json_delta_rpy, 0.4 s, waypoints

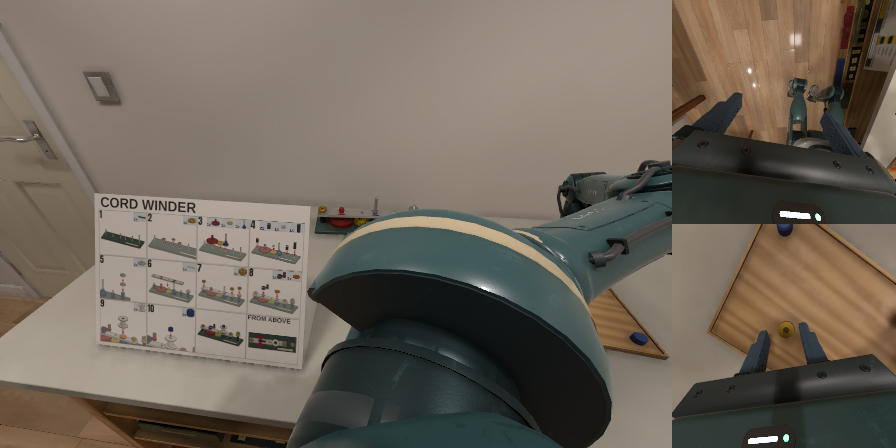R -261 -700 57, -26 16 -95, 55 84 0, 41. L 306 294 338, 0 0 -100, 0 -100 0, 110. Base. Head -66 34. Camera 66 -81 492, 34 -75 -56, -91 -41 0

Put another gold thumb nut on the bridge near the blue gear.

{"right": {"position": {"x": -1.9, "y": 2.3, "z": -15.5}}, "base": {"forward": 0.2, "left": 0.0, "turn_left": 0.0}}
